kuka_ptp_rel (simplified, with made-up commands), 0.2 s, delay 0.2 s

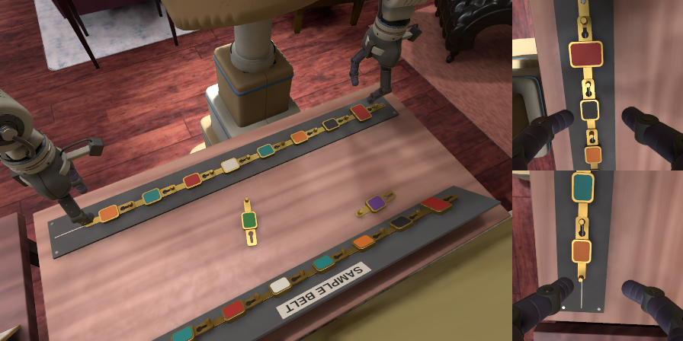R joints 91 76 -98 104 -83 -2 117, 306 -492 135, -1 0 -100, 100 0 -1, 44, tips 0 -30 146, 0 30 147. L joints 99 15 -109 120 -71 -1 12, 297 142 136, 0 0 -100, 100 -1 0, 43, tips 0 30 146, 0 -30 146. Torso joints 540. Base. Camera 653 -319 644, -45 23 -86, 44 90 1

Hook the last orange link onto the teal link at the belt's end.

END
